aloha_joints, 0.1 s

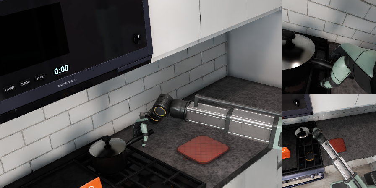R joints 66 99 140 131 -15 -60 50, 358 -735 111, 27 -10 -96, -29 -96 2, 55, tips 15 12 124, 21 82 125, 4 82 125, -12 82 122. Torso joints 607. Camera 1273 439 971, -58 -71 -40, -74 66 -11
[1.148, 1.720, 0.140, 0.131, -0.270, -1.055, 0.864, 0.57, 0.015, 0.012, 0.124, 0.021, 0.082, 0.125, 0.004, 0.082, 0.125, -0.012, 0.082, 0.122, 0.607]

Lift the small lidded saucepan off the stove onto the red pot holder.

[1.125, 1.674, 0.145, 0.137, -0.293, -1.017, 0.906, 0.58, 0.015, 0.012, 0.124, 0.021, 0.082, 0.125, 0.004, 0.082, 0.125, -0.012, 0.082, 0.122, 0.607]
